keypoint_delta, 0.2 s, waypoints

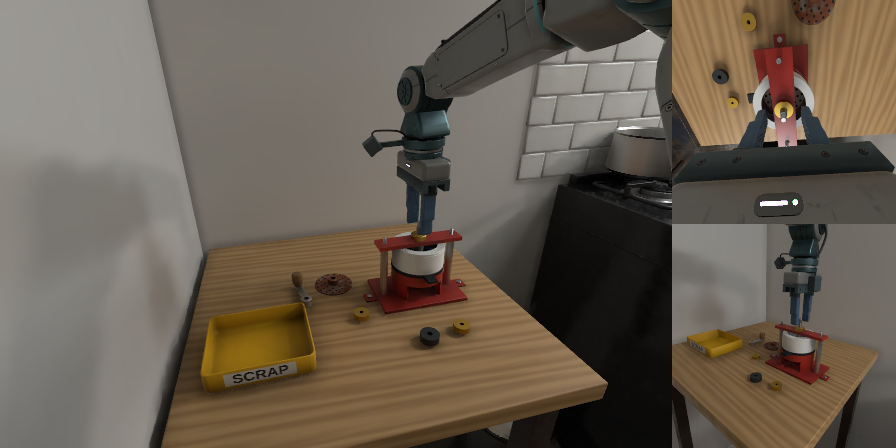R 141 257 577, 1 100 0, -22 0 98, 45. Camera 407, -1 41 91, 100 4 0

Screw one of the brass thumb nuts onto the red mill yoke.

R450468464497501505499500496
